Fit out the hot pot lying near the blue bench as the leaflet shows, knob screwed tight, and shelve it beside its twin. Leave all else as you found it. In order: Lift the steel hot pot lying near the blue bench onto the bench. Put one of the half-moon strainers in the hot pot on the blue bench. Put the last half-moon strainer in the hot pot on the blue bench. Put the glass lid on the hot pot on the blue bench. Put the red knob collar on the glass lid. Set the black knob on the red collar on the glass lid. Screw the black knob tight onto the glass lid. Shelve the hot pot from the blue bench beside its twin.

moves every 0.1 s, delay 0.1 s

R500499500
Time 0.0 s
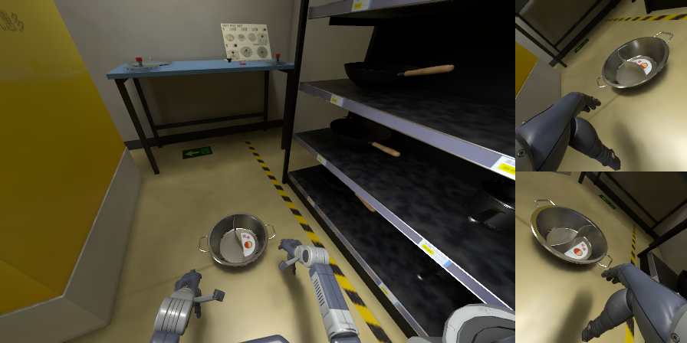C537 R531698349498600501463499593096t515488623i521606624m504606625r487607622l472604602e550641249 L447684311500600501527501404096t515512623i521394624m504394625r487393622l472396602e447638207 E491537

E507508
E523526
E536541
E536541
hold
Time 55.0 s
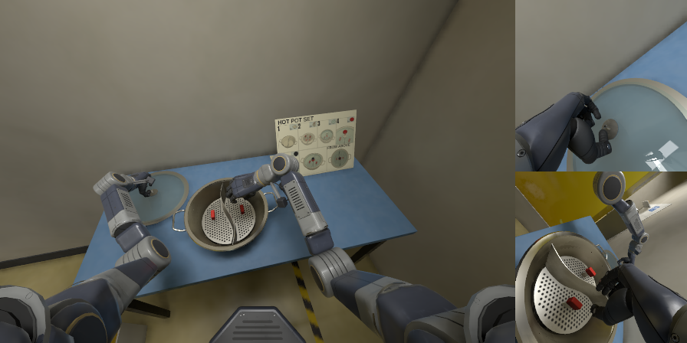C547 R483644345480595525405487471026t515526625i521567625m504567625r487568622l473570609e546626278 L377668372498600509520509402011t517472606i518434608m507457574r490460566l478461559e430622282 E500547

L501511499
L501508499
L501505499
hold
L501499499
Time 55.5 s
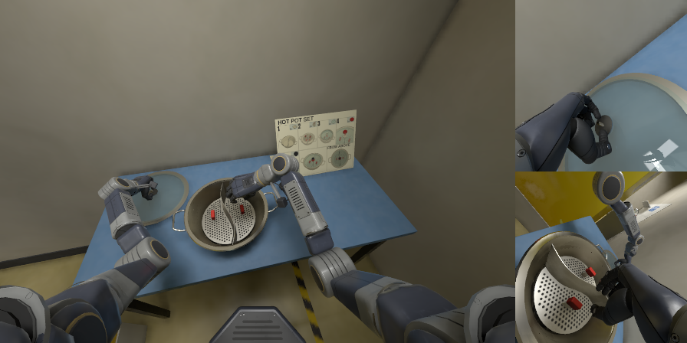C547 R483644345480595525405487471026t515526625i521567625m504567625r487568622l473570609e546626278 L377672372498600509520509402011t517472606i518434608m507457574r490460566l478461559e430622281 E500547

Lt500496500i500504500
L501499499t500495500i500505500
hold
Li500505500
Lt500499500i500505500
Lt500498500i500505500
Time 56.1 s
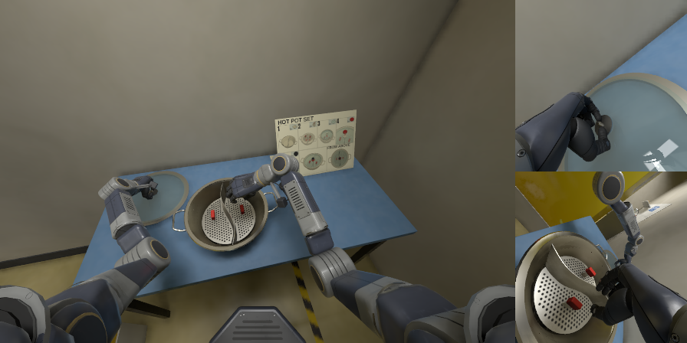C547 R483644345480595525405487471026t515526625i521567625m504567625r487568622l473570609e546626278 L377672372498600509520509402003t517467607i518441608m507457574r490460566l478461559e430622281 E500547

Lt500497500i500505500
Lt500497500i500505500
Lt500497500i500500499
Lt500497500i500499499
Lt500497499
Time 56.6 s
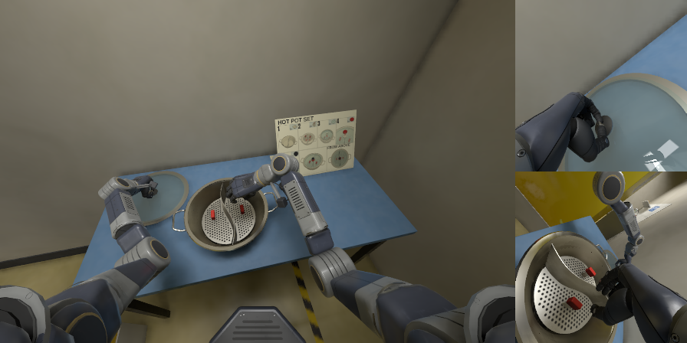C547 R483644344480595525405487471026t515526625i521567625m504567625r487568622l473570609e546626278 L377672372498600509520509402000t517463607i519444608m507457574r490460566l478461559e430622281 E500547

Lt501498498i501504498
Lt501491494i502512494m500500498r500499498l501500498
Lt503484489i504518488m500500497r500500497
Lt503482488i504518487m500500497r500500497l501500497
R502499499 Lt503481488i504518487m500500497r500500497
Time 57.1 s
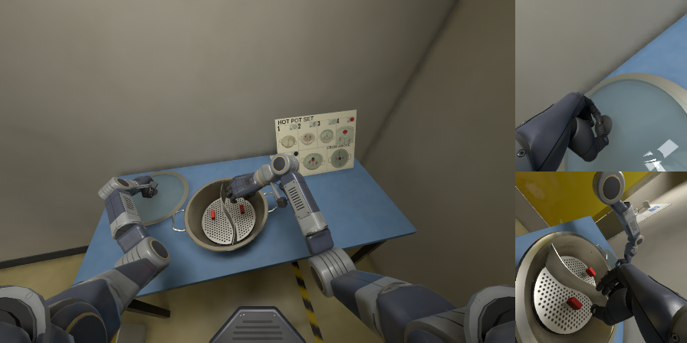C547 R483644344480595525405487471026t515526625i521567625m504567625r487568622l473570609e546626278 L377672372498600509520509402000t518461606i519446608m507457571r490460563l479461557e430622281 E500547

R507497501500503500500 L501497499m500500497r500500497l501500498
R513495504500507500500 L501495499m500500497r500500497l500499498
R522492509500512501500 L501489499i504519486m500500497r500500497l500500498
R532488513500517501500 L501482500500499501500m500500497l500500498e503497505
R540484515500522500500 L504472501500499501500m500500497r500499497l500499498e505496506
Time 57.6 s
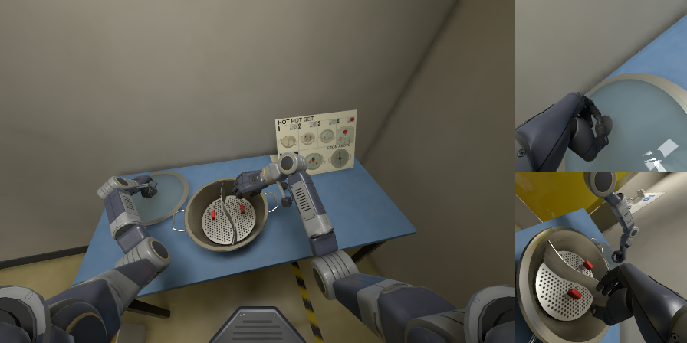C547 R493641349484595528402487488026t515526625i521567625m504567625r487568622l473570609e549628275 L377670371498600508521509403000t518461607i519446609m507457566r490460559l479461553e431622281 E500547

R545482518500525499500 L508462501e504497506
R546483519500525500500 L513454501t503481486m500499498l500499499
R545483519501525500500 L521451501
R541484517501523500500 L529454496m500499498r500499499l500499499
R535486514500519500500 L536458489
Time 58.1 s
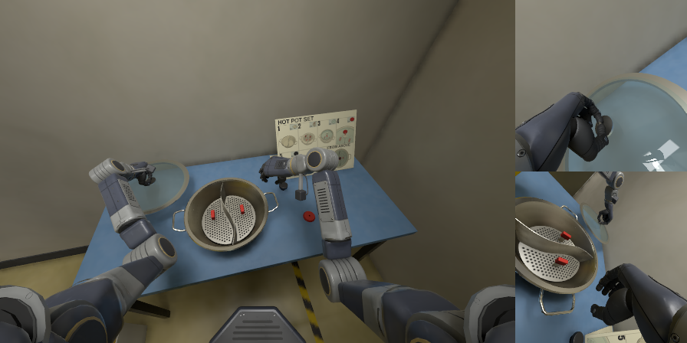C547 R517632360499594533407487534026t515526625i521567625m504567625r487568622l472570609e552628274 L386647372498600509521509403000t518461607i519446609m507455563r490459557l478459552e435622283 E500547

R525490510500514500500 L543465481
R515493505500509499500 L548472475r499498499
R507497501 L552481474
R503499500 L555488476
R501500499501500500500 L558493478
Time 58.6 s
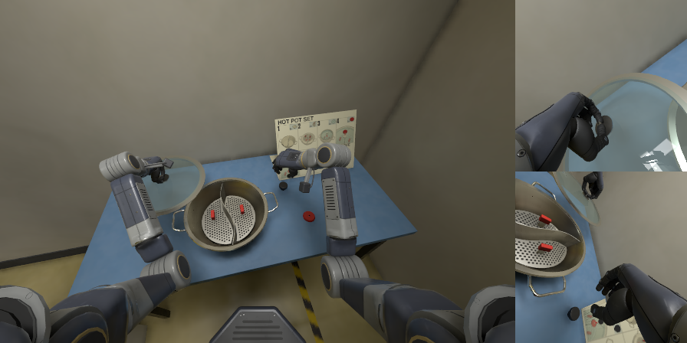C547 R524629363504595532413488548026t515526625i521567625m504567625r487568622l472570609e553628276 L413635360497600509521509403000t518461607i519446609m507455562r490457556l478458551e446629273 E500547

L559496479
L559498479
L559499479
R500499499 L559498479
L558498480
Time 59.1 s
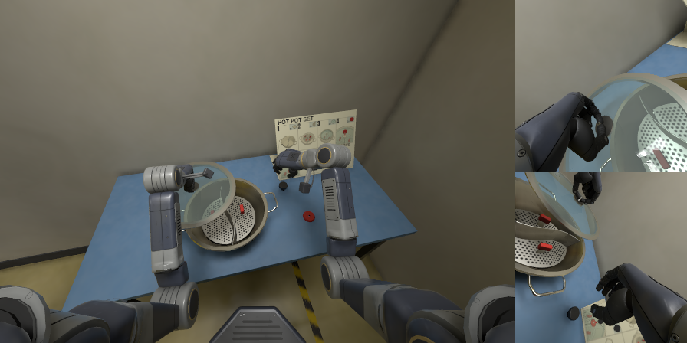C547 R524629364504594533413487548026t515526625i521567625m504567625r487568622l472570609e552628276 L445634349497600509521509403000t518461607i519446609m507455562r490457556l478458551e452634259 E500547

L554498482
L547498483
L534498487
L521497492
L509498496
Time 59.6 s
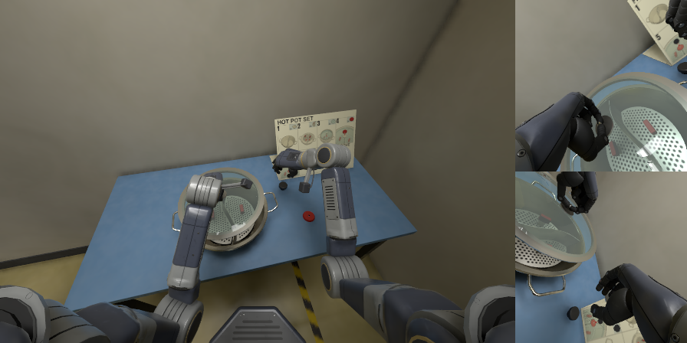C547 R524629364504594533413487548026t515526625i521567625m504567625r487568622l472570609e552628276 L467634342497600509521509403000t518461607i519446609m507455562r490457556l478458551e454635255 E500547

hold
L500498499
hold
hold
hold
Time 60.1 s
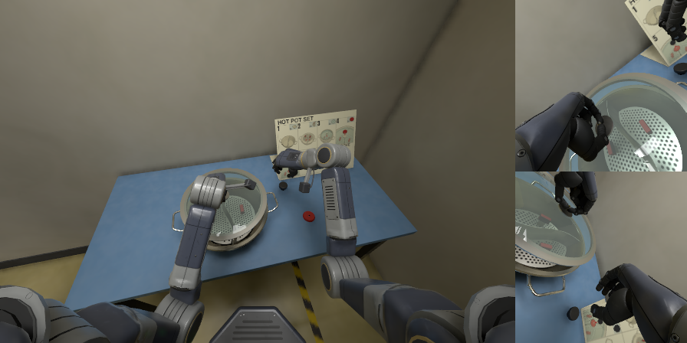C547 R524629364504594533413487548026t515526625i521567625m504567625r487568622l472570609e552628276 L468635342498600508521509403000t518461607i519446609m507455562r490457556l478458551e454635255 E500547

R500499498
L499498499
hold
hold
hold
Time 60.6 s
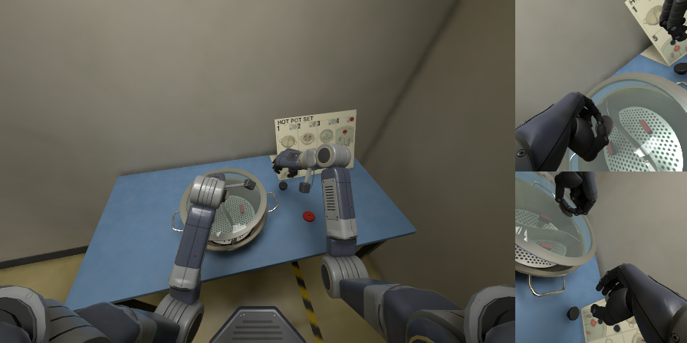C547 R524629364504594533413487548026t515526625i521567625m504567625r487568622l472570609e552628276 L467635342498600508521509403000t518461607i519446609m507455562r490457556l478458551e454635255 E500547

L500504498
L500512498501500499500
L501519498
L500522498
L500518498t502481487i504519484
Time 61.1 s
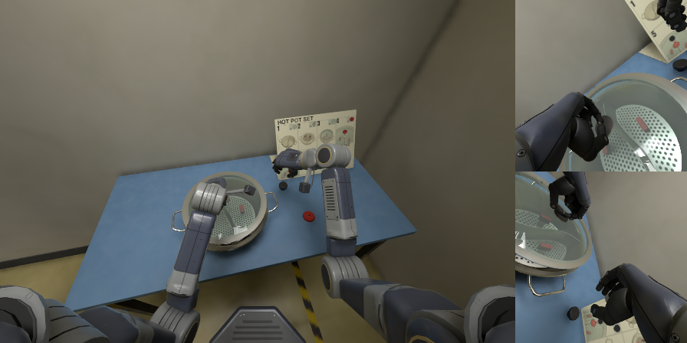C547 R524629364504594533413487548026t515526625i521567625m504567625r487568622l472570609e552628276 L468643342499600509521509403000t518461607i519446609m507455562r490457556l478458551e451636249 E500547

L500512499
L500509499
L500508498
L500506499
L500504499
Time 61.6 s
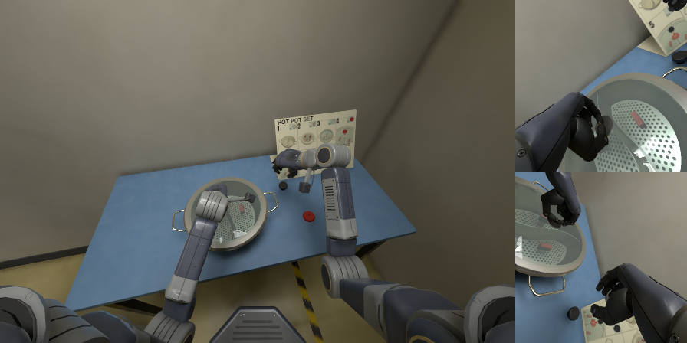C547 R524629364504594533413487548026t515526625i521567625m504567625r487568622l472570609e552628276 L468650342498600509521509403000t517461607i519446609m507455562r490457556l478458551e450637245 E500547

hold
hold
R507500498 L500500499t502486491i503515489
R516499498 Lt501495498i501506497
R529499499 L500499498t500501500i500499500
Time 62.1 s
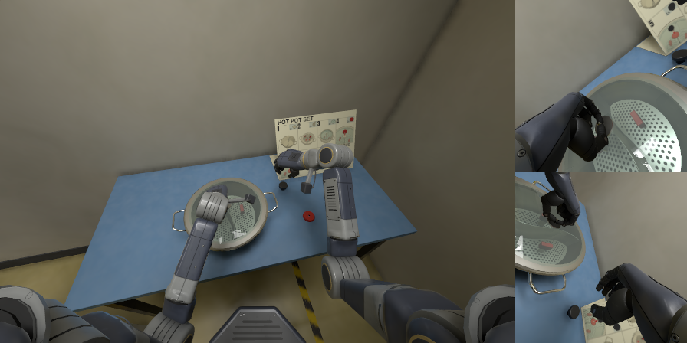C547 R528629363504594533413487548026t515526625i521567625m504567625r487568622l472570609e553628276 L468651342499600509521509403000t517462607i519446609m507455562r490457556l478458551e450637245 E500547

R540499500 Lt500502500i500498500
R549500499 L500498499t500504500i500496500
R554499499 L500497499t500504500i500496500
R556499499 L500494499t500508500i499491499m500501505r500502504l501502502
R555499499 L500489499t500505500m500501506l501503503
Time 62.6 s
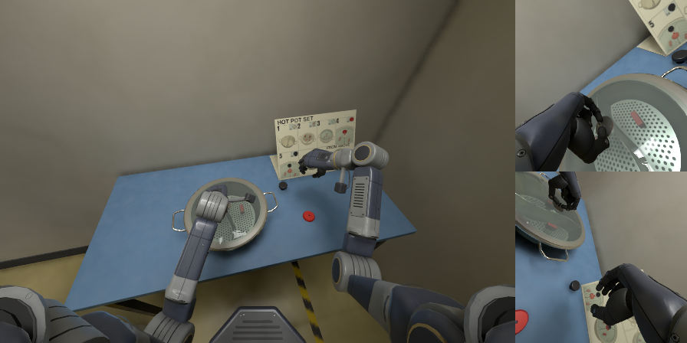C547 R554629364504594533413487548026t515526625i521567625m504567625r487568622l472570609e561626277 L468649342499600509521509403005t517468607i519439609m507456564r490457557l478459551e450637246 E500547

R551499499e515491510 L502481499500501500500i499496499m500500506r500502507l500501504
R544500499 L506475500500502500500t500503500i499497500m499500506r500500504l500501503
R531500499 L518477500499505500500t499511500i498489500m499500506r500500504
R519499499 L531482500499509501500t497514504i497483505l501500502
R509499499 L545490501499513501500t498512505m500500502r500500502l501500502
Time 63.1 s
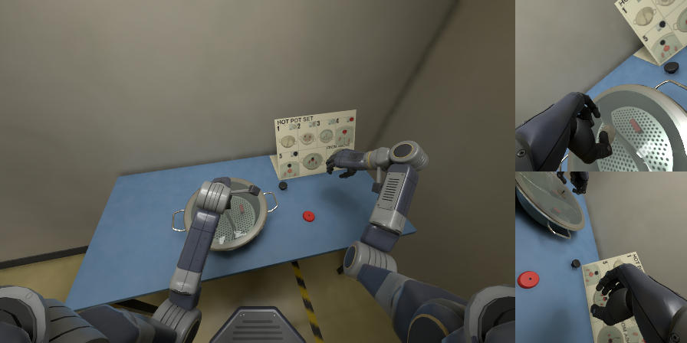C547 R575629364504594533413487548026t515526625i521567625m504567625r487568622l472570609e568623281 L476638342499600508513508401024t516480608i516425610m506456574r490459564l478461556e454635254 E500547

L556496502498515500500t499508504r500500502
L560499502498516500500l500500502
L560502502499517500500r500501501
L559507501499518500500
L558513501498517500500e518492511
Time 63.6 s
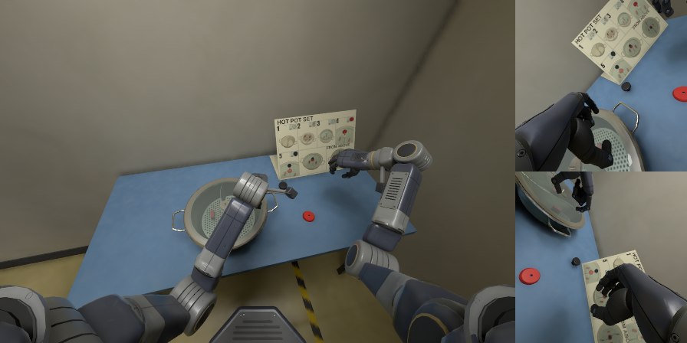C547 R576629364504594533413487548026t515526625i521567625m504567625r487568622l472570609e568623281 L508639344499600505481505402036t515488612i515418613m506456574r490460566l478461559e462631264 E500547

L556522502498517500500
L554528502499517499500
L552531501499517499500
L551532501499517499500
L548531502499516499500
